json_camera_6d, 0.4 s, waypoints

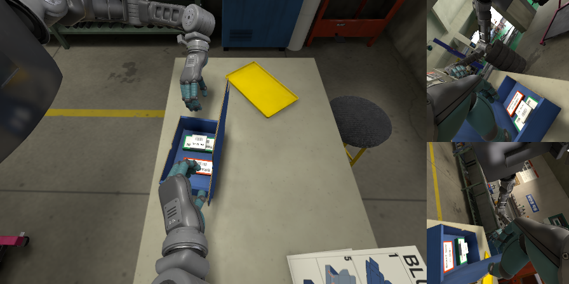R -41 91 429, 33 -14 93, -56 -83 7, 34, tips 15 22 124, 20 71 125, 4 72 125, -12 72 121. L -48 -136 646, 27 73 63, 42 -68 61, 68, tips 15 -5 124, 21 -88 126, 4 -88 126, -12 -88 121. Base. Camera 667, -2 -50 -87
{"right": {"position": [-0.041, 0.091, 0.429], "rotation": [-0.762, 0.542, 0.353, -0.556, -0.828, 0.070], "gripper": 0.034, "thumb": [0.015, 0.022, 0.124], "index": [0.020, 0.071, 0.125], "middle": [0.004, 0.072, 0.125], "ring": [-0.012, 0.072, 0.121]}, "left": {"position": [-0.048, -0.136, 0.646], "rotation": [-0.869, -0.103, 0.485, 0.418, -0.676, 0.607], "gripper": 0.068, "thumb": [0.015, -0.005, 0.124], "index": [0.021, -0.088, 0.126], "middle": [0.004, -0.088, 0.126], "ring": [-0.012, -0.088, 0.121]}, "base": [0.000, 0.000, 0.000]}

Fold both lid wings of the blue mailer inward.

{"right": {"position": [-0.025, 0.089, 0.432], "rotation": [-0.733, 0.583, 0.350, -0.595, -0.799, 0.085], "gripper": 0.034, "thumb": [0.015, 0.022, 0.124], "index": [0.020, 0.071, 0.125], "middle": [0.004, 0.071, 0.125], "ring": [-0.012, 0.072, 0.121]}, "left": {"position": [-0.008, -0.196, 0.604], "rotation": [-0.705, -0.169, 0.688, 0.693, -0.369, 0.619], "gripper": 0.068, "thumb": [0.015, -0.006, 0.124], "index": [0.021, -0.088, 0.126], "middle": [0.004, -0.089, 0.126], "ring": [-0.012, -0.089, 0.121]}, "base": [0.000, 0.000, 0.000]}
